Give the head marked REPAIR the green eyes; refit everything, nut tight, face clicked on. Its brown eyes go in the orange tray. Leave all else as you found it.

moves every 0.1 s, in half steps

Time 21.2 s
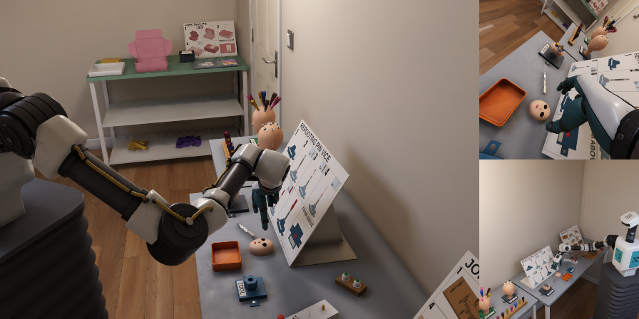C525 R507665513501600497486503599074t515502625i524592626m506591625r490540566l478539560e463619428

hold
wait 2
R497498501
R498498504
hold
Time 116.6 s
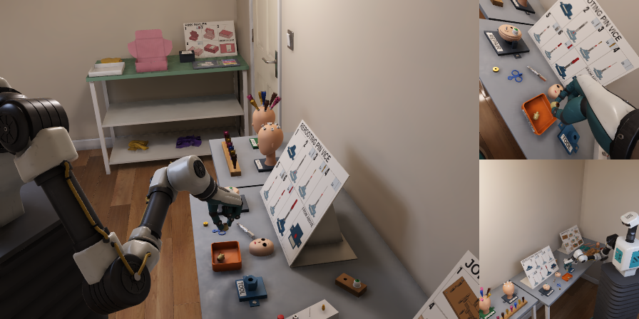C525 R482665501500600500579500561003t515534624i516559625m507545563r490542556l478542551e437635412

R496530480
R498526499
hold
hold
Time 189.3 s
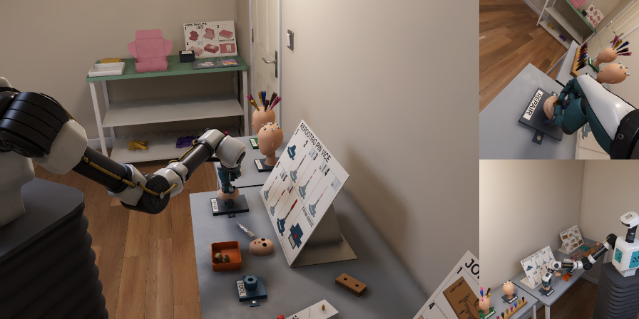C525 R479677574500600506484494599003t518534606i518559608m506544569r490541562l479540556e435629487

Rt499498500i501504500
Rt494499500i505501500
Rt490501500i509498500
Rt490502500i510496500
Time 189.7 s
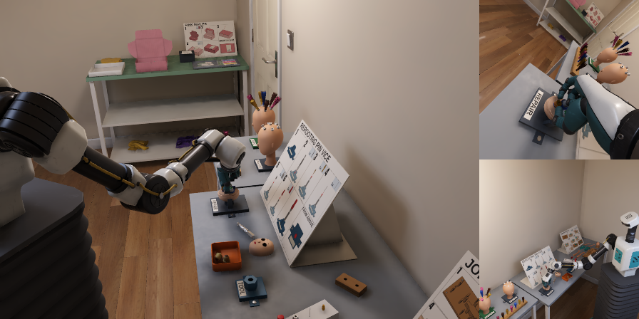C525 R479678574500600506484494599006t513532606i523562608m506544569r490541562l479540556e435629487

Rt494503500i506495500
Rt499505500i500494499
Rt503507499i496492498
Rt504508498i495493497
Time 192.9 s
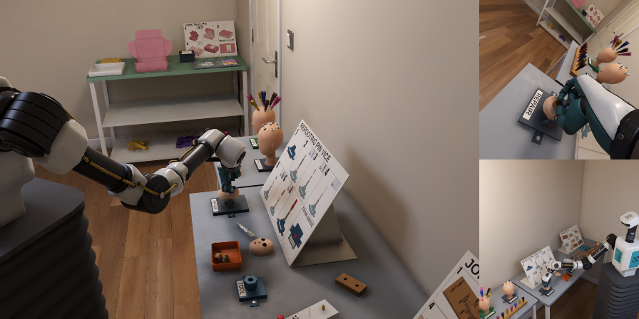C525 R479677575500600507484494599001t514535606i519558608m506544569r490541562l479540556e435629487

Rt505499500i499501500
Rt505498499i499504500
Rt504497499i499505500
Rt499498500i501504500
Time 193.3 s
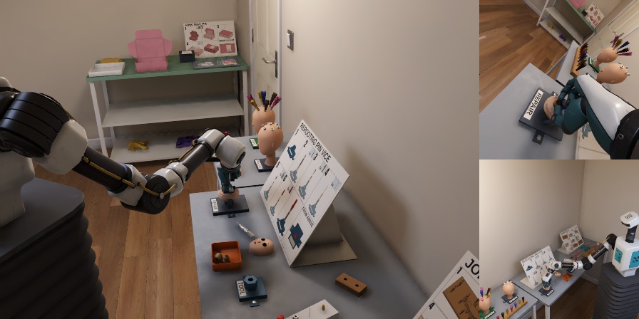C525 R479677574500600506484494599005t519533606i518561608m506544569r490541562l479540556e435629487

Rt494499500i506501500
Rt489501500i509498500
Rt490502500i509496500
Rt494503500i504495499
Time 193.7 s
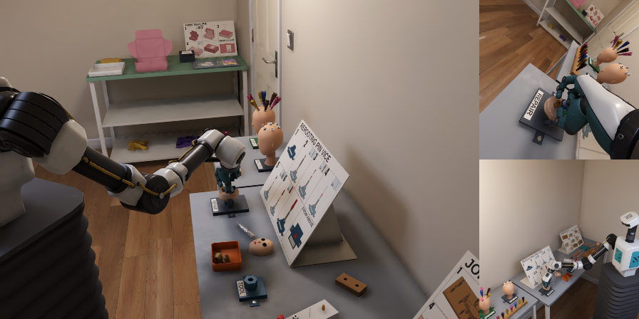C525 R479678574500600506484494599005t510533606i527561608m506544569r490541562l479540556e435629487

Rt500506499i499494498
Rt503508499i496492498
Rt505507498i496493498
hold
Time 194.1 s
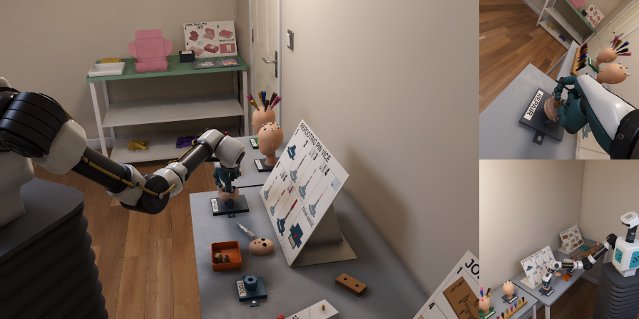C525 R479677574500600507484493599000t510536606i527555607m506544569r490541562l479540556e435629487

Ri496496498
Rt505504497
Rt506504497i495496497
Rt508504498
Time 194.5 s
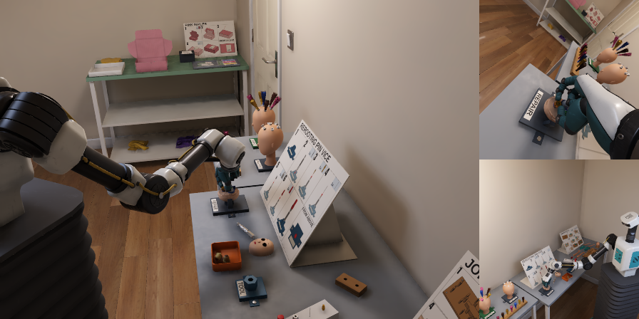C525 R479677574500600507484493598000t511536606i525556608m506544569r490541562l479540556e435629487

Ri496496497
Rt508505497i497495497
hold
Rt505505497
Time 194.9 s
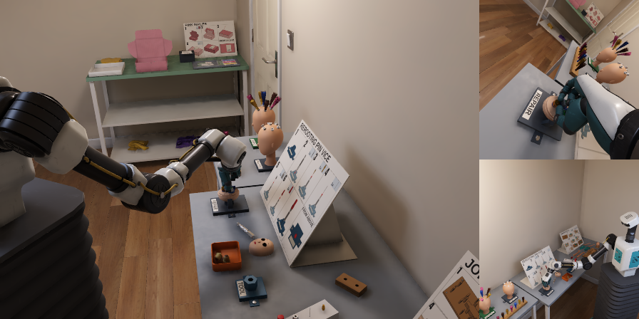C525 R480677575500600507484493599001t515535606i519557608m506544569r490541562l479540556e435629487

Rt504502498i500499499
Rt505499499i500503500
Rt505497499i499506500
hold
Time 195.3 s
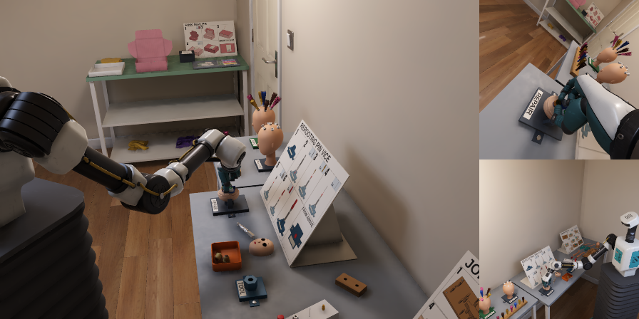C525 R479677574500600506484494599005t519533605i518561607m506544569r490541562l479540556e435629487

Rt501498500
Rt499499500i500501500
Ri501500500
Rt500500501i500501500
Rt499499501m500499503r500500502l500500501
Rt499498501m500499505r500498503l500499503
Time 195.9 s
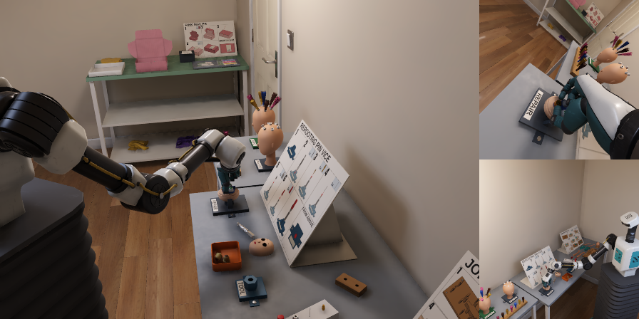C525 R479677574500600507484494599007t519531606i518564608m506544570r490541562l479540556e435629487

Rr500499503
R496488498
R498472499r500500501
R498458499
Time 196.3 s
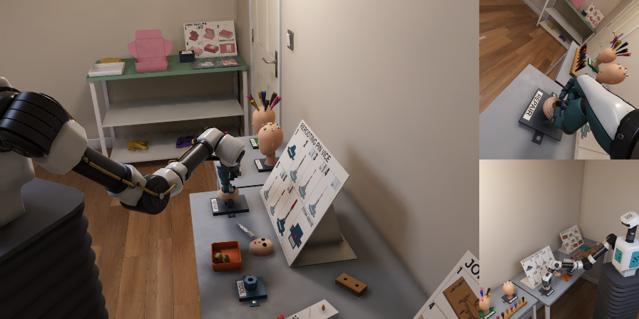C525 R479675574500600507484493599009t518530606i518564608m506543574r490540565l479539559e435629487

R498448499
R496450498
R496458500
R496474500
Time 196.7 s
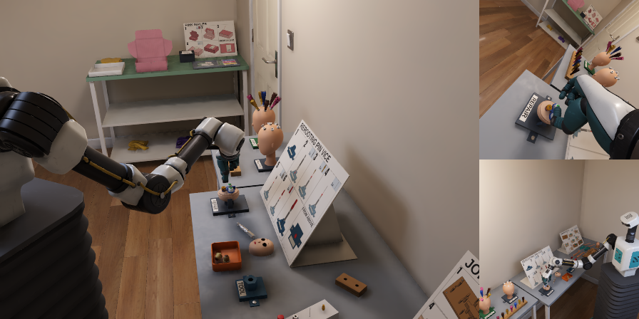C525 R479667574500600507484493599009t518530606i518564608m506543574r490540566l479539559e435629487

hold
R498496499
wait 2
Ri500500501
Rt500497504i499505507m500500505
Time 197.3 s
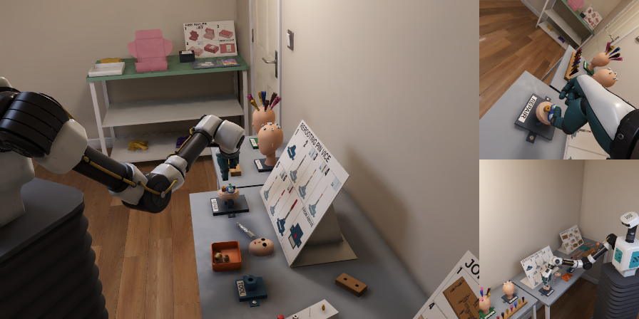C525 R479665574500600506484494599009t518530606i518564608m506543574r490540566l479539559e436628487

Rt500485515i499517516m499503522
Rt499471518i501532516m498532545
Rt497464512i503534508m500558544
Rt499476504i505523501m501558527
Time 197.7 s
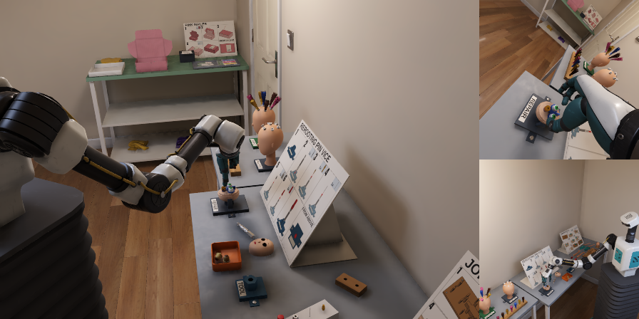C525 R479665574500600506484494599064t517503625i518596626m504569619r490540566l479539559e436628487

Rt499486499i506509499
Ri504503500m501514500
Rt499496499
hold
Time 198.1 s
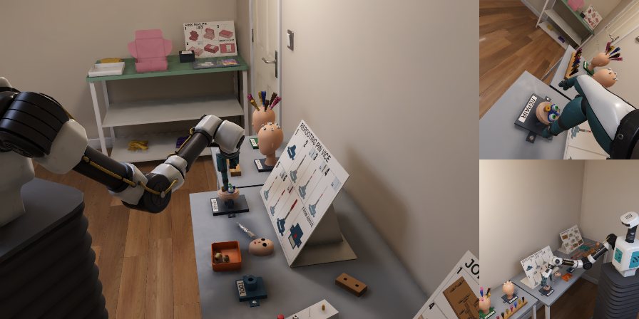C525 R479665574500600506484494599096t516489623i523605625m506606625r490540566l479539559e436628487

R500496496t499509501i500493501m500493500
R506496478t500511501i500489501m500488500
R516496459498500499500t500507501m500488500
R526498437t500504500m500495500
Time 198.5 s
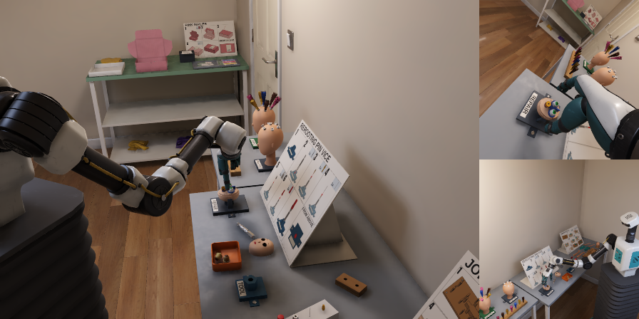C525 R481665570500600506484494599081t515498625i523593627m506596625r490540566l479539559e437630484

R533498423498500499500i501501499m500498500
R535498415t500503500i500503500m500499500
R536496413497500501500t500507501i500499500m500495500r500501498l500500498
R538496414496500500500t500502500i500500499m500499500r499500500l500499500
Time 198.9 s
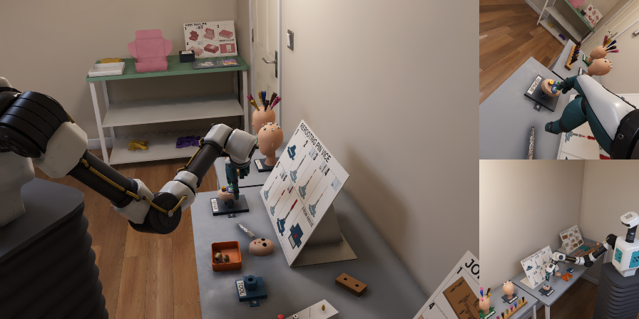C525 R488665553500600505484495599078t515501625i524595626m506593625r490540565l479539559e444633468

R538496414t500506501i500497500m500497500r500500498l500500499
R539498412497500501500t500497500i500500499m500502500r500500501l500500501
R537498411497500501500t500497499r500500501
R538498414497500501500i500501500
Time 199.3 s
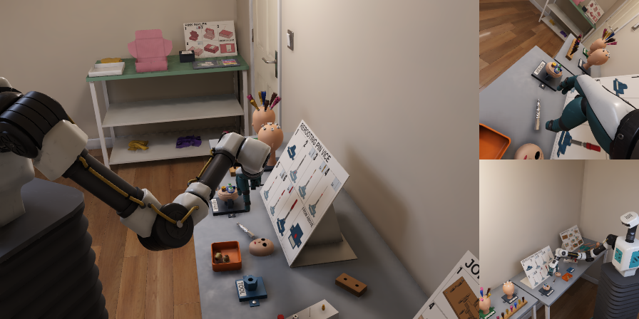C525 R497666535500600503484497599075t515502625i524592625m506592625r490540565l478539559e454631450

R538498414496500500500
R538498414t500499500
R533504418
R525528439498500499500
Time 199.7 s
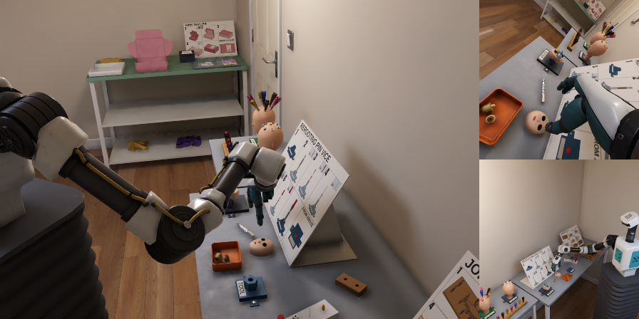C525 R505666518500600501484499599078t515500624i524594626m506593625r490540566l478539559e462622431

R516550463
R505552485
R500538496
R497518501
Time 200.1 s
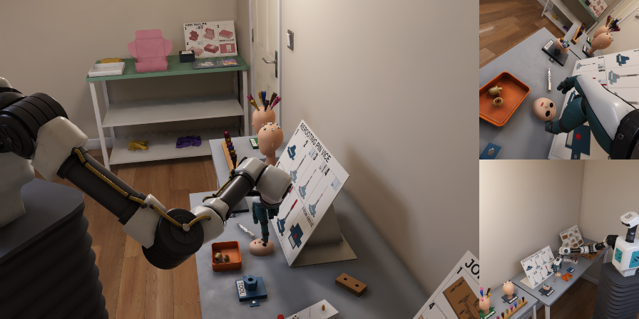C525 R507676513500600500484500599078t515500624i524594626m506593625r490540566l478539559e460623430

R497504501
hold
hold
R498500499t500501500m500499500
R496516498500504500500t500505500i500496500m500496500
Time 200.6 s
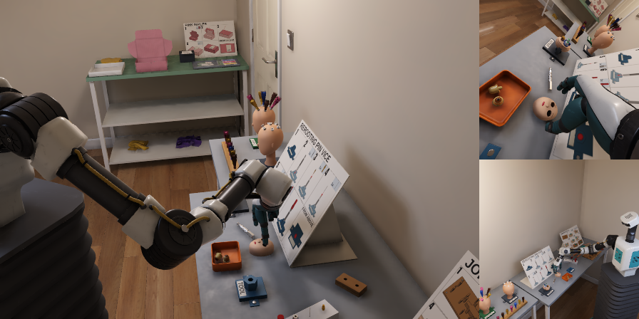C525 R507677513500600500484500599078t515500624i524594626m506593625r490540566l478539559e460623430

R494534499500506500500
R492542498499506502500i500496500
R496542500t500514500i500494500m500493499r500500499l501500499
R498534499t500501500i501500500m500499500r500500501l501500500
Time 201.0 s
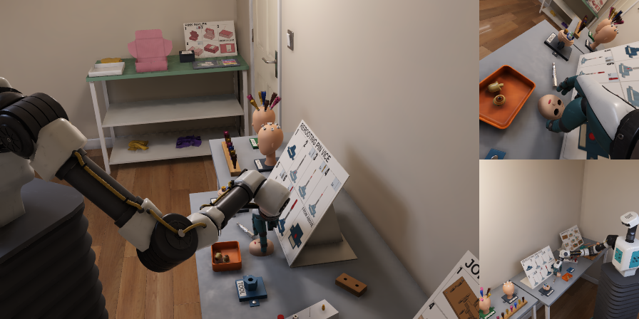C525 R507685512500600500488500599066t515507625i523588626m506588625r490540566l478539559e457627432

R497524501t500504500i500496500m500495500
R497512501t500503500i500496500m500495501r500500501l500500501
R497504501t500503500i500496500m500495500
Rt500503500i500495500m500495500
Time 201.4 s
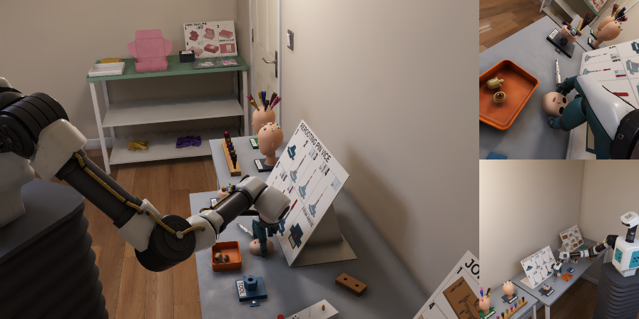C525 R506690512499600500488500599056t515512625i524584626m506582626r490540566l479539560e456628434

Rt500499500i500495500m500499500
hold
Ri500499500
Rt501524496i499490498m500488497r500500498l500500499
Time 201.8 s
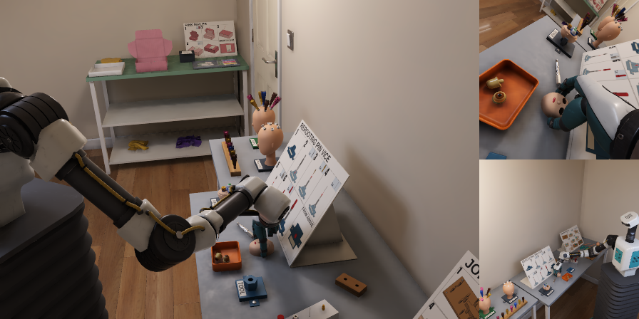C525 R507690512500600500488500599055t515511625i524580626m506581626r490540566l479539560e455628434

Rt504548485i498478496m500477493r500500497l500500497
Rt507561471i497468491m499469488l501500497
R498486499r500500497
R498466499t508560469i497465489m499466486r500500497l501501498
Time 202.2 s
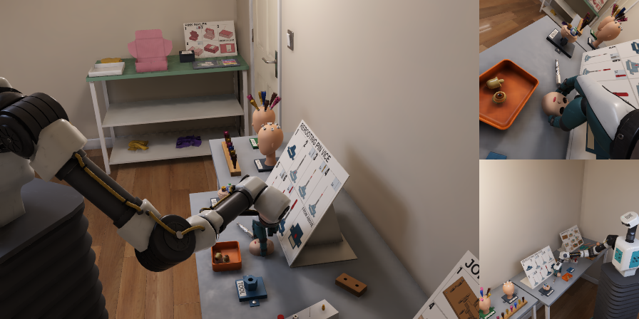C525 R506689512500600500488500599049t515516624i524579625m506580625r490540564l479539557e456628434

R498442499l501501498
R497424501r500500497l500500498
R497416501m499467487r500500497l500500498
R498414499
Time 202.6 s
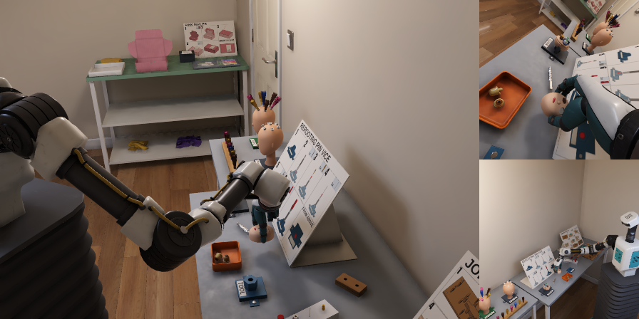C525 R507675512500600500488500599049t515514625i526578625m506579625r490540560l479540554e460623428

R497424501t508561468i495467490r500501497l500501498
R497442501
R496464500500500500500
Rr500501499l500501499
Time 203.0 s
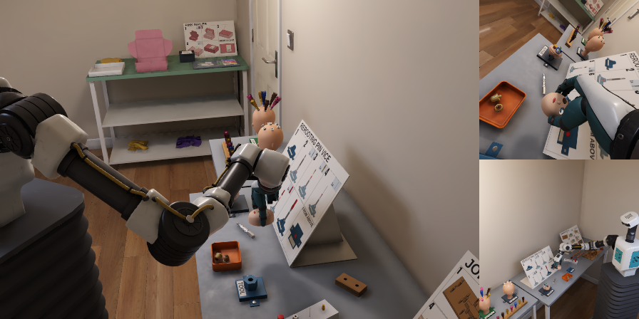C525 R507663512500600500488500599049t515514625i524578625m506578625r490541557l479541552e465616424

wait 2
Rr499501499l500501499
hold
R499496502
hold
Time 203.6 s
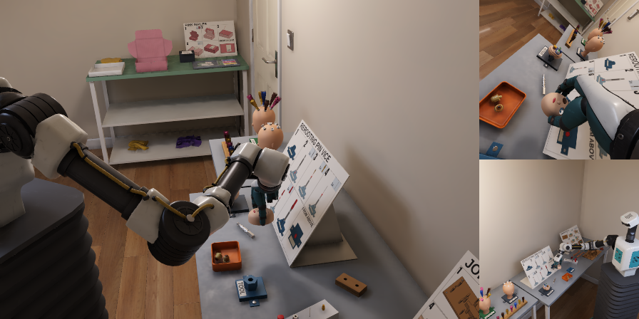C525 R506663512500600500488500599049t515514625i524578625m506578625r490542556l478542551e465616424

hold
hold
R489498519
R481498540
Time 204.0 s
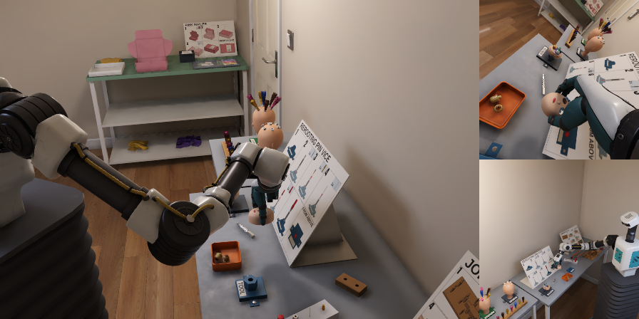C525 R506663513500600500488500599049t515514625i524578625m506578625r490542556l478542551e464617426

R475496561
R471496573
R466498579
R464498583498498499500
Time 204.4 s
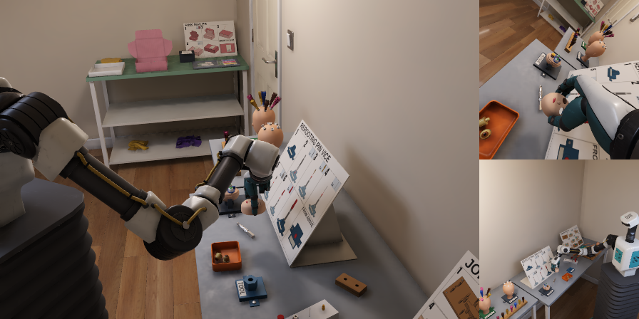C525 R501663525500600500488500599049t515514625i524578625m506578625r490542556l478542551e458627442

R465496581
R465494581
R464496578500500500500
R466496579
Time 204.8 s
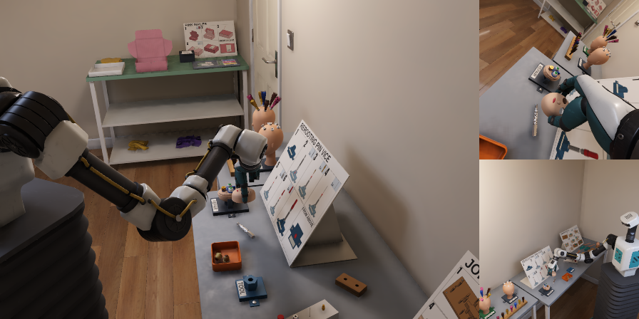C525 R494663544500600499487501599049t515514625i524578625m506578625r490542556l478542551e449631462

R466496579
R466496579500500500500
R464496578
R464496578498498499500
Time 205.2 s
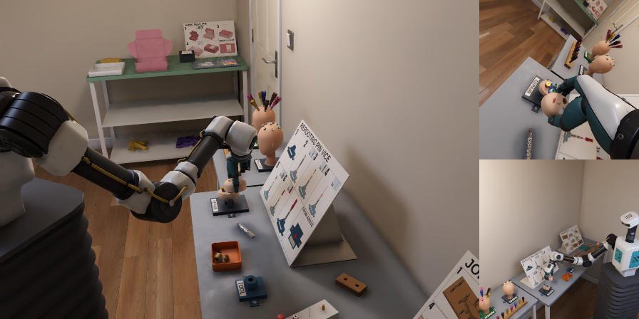C525 R487663561499600499487501599049t515514625i524578625m506578625r490542556l478542551e442629479

R466500575
R471506568
R482518542
R493524514
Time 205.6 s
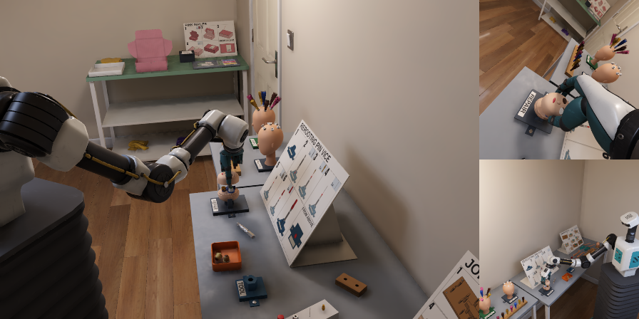C525 R482665575499600498486502599049t515514625i524578625m506578625r490542556l478542551e437624492

R496518498
hold
hold
hold
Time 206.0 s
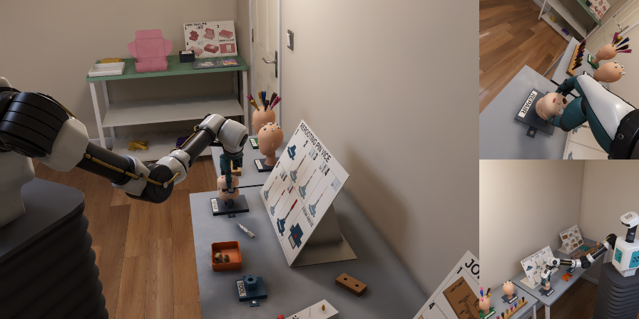C525 R482668575499600498486502599049t515514625i524578625m506578625r490542556l478542551e437624492

hold
R498510499
R498524499
R498526499
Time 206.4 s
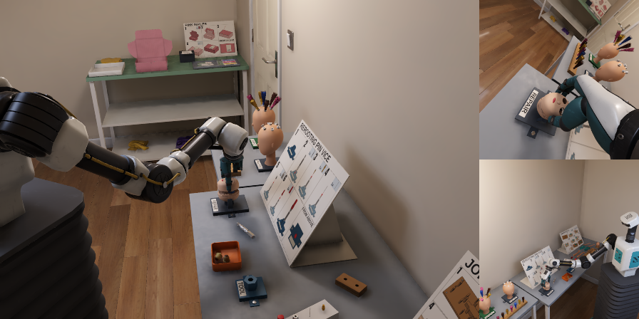C525 R482672575499600498486502599049t515514625i524578625m506578625r490542556l478542551e437624492

R498518499
R496512498
R496512498
hold
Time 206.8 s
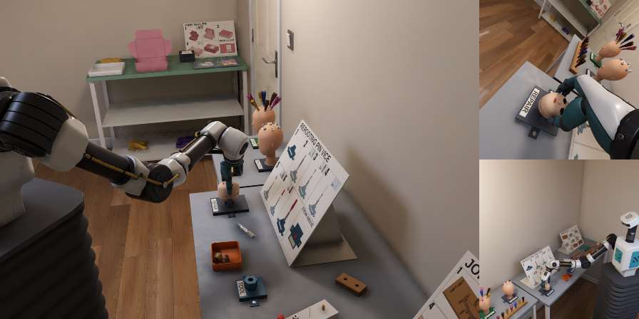C525 R482674575499600498486502599049t515514625i524578625m506578625r490542556l478542551e437624492

hold
hold
R496506498
hold
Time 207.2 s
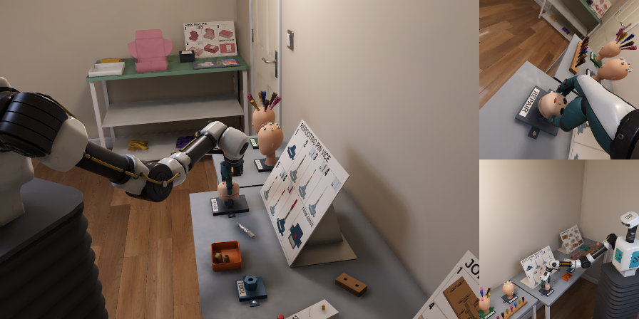C525 R482675575499600498486502599049t515514625i524578625m506578625r490542556l478542551e437624492

R496502498
hold
R495502496
R493500496
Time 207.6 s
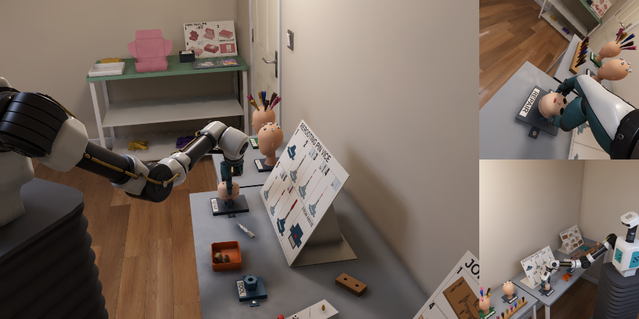C525 R482674575499600498486502599049t515514625i524578625m506578625r490542556l478542551e437624492

R495500497
hold
R496498500
hold
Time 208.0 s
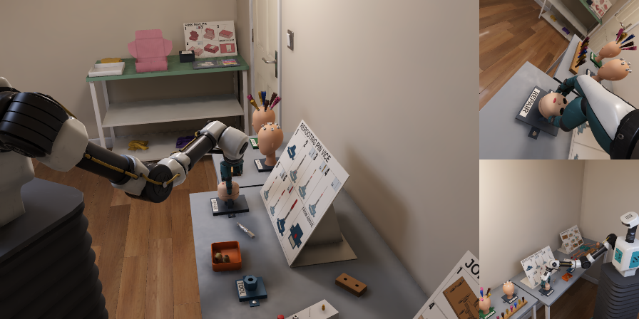C525 R482674575499600498486502599049t515514625i524578625m506578625r490542556l478542551e437624492

R497496501
R500496500t509562467m499468487r500501500
R499498502
R499500502
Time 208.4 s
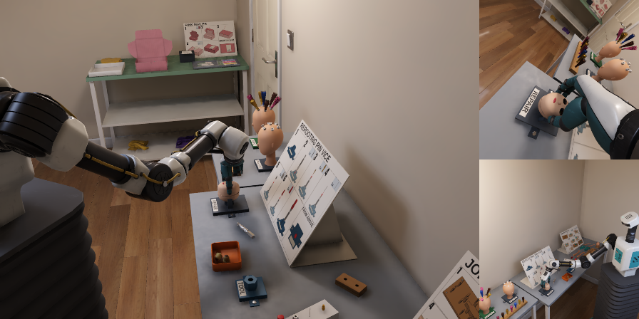C525 R482674575499600498486502599048t516514625i523578625m504578625r490543556l478542551e437624492

R499502502
R496502503
R497502501
R496504498502500501500
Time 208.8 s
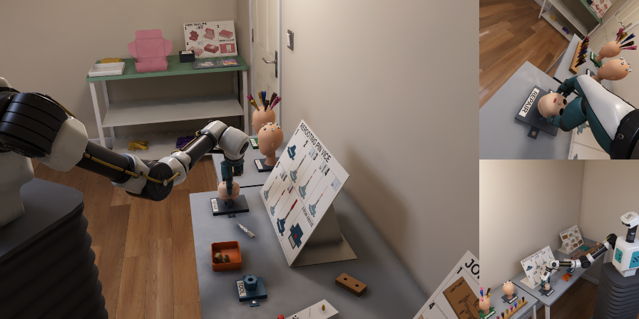C525 R482674575499600498486502599048t516514625i523577625m503577625r490543556l478542551e437623493

hold
R496506498
hold
hold
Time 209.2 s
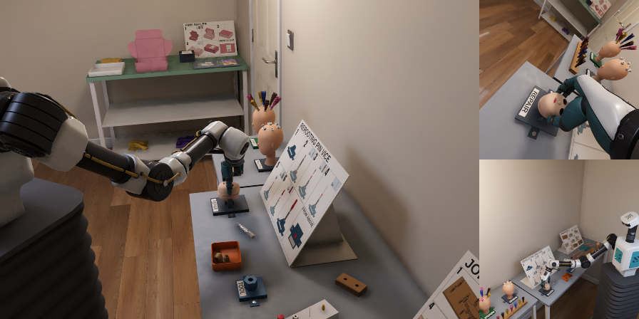C525 R482674575499600498486502599048t516514625i523577625m503577625r490543556l478542551e437623492

R496504498
R497502496
Rt506562467m502470488
R497500496
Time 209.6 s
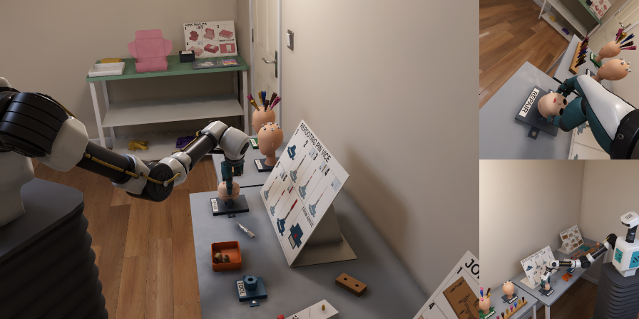C525 R482674575499600498486502599048t516514625i523577625m504577625r490543556l478542551e437623492

R496498494
hold
R499496493
R497498492
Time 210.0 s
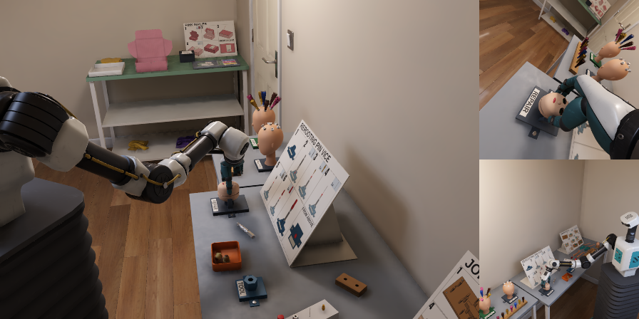C525 R482674575498600499486501599049t515514625i524578625m506578626r490543556l478542551e437624491

R496500494
R500502496
R500504496
R499504497
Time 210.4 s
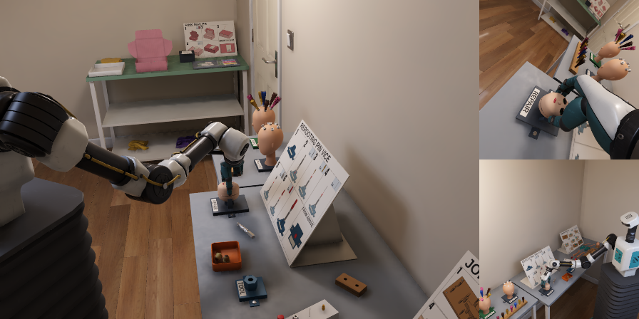C525 R482675574499600499486501599049t515514625i524578625m506578626r490543556l478542551e437624491

R499506497
hold
R499506497500500500500
R498508495504500500500
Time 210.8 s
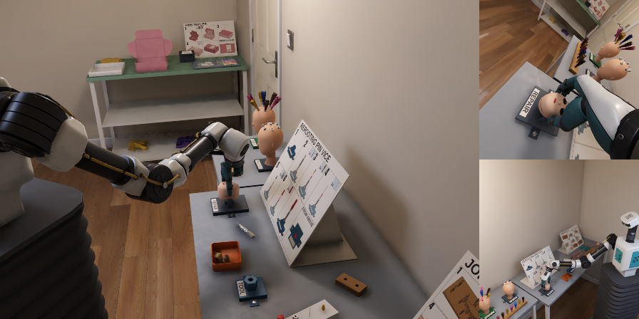C525 R482675575498600499486500599049t515514625i524578625m506578626r490543556l478542551e437624491

R498506495507500499500
R500504496507502499500
R499504497507502499500
R497504496505500498500
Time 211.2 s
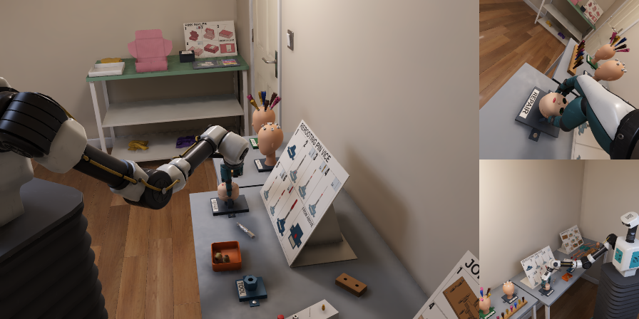C525 R482675574499600505487495599049t515514625i524578625m506578626r490543556l478542551e437627488

R496504498504500497500
R498504499502500496500
R499502497
R499500497
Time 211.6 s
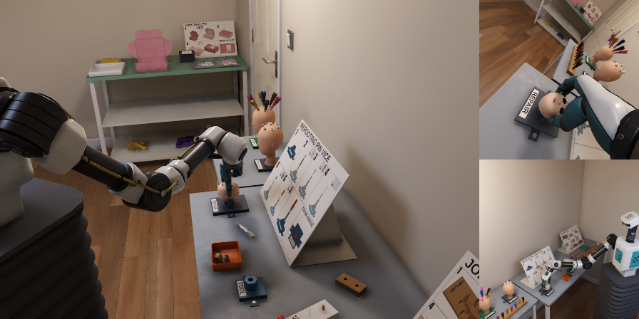C525 R482675574500600506487494599049t515514625i524578625m506578626r490543556l478542551e436628487

hold
R499500497
R497500496
R496498498
R498496499
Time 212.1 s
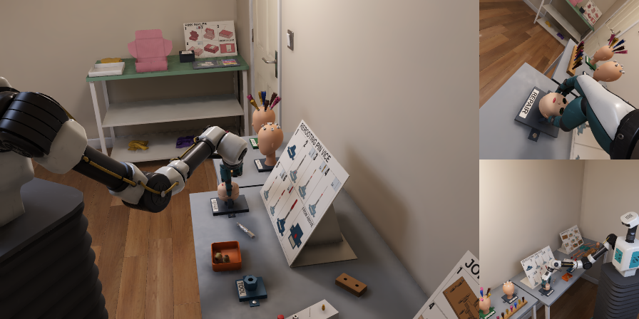C525 R482675574500600506487494599049t515514625i524578625m506578626r490543556l478542551e436628487

R499498502
R497500501
R496502500
R497502501
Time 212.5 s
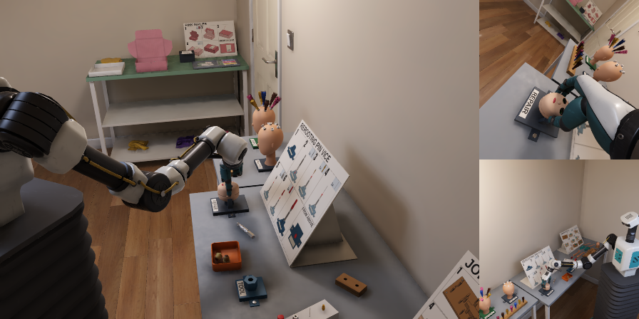C525 R481675574500600506487494599049t514514625i524578625m506578626r490543556l478542551e436628487

R499504502
R497502501
R499500502
hold
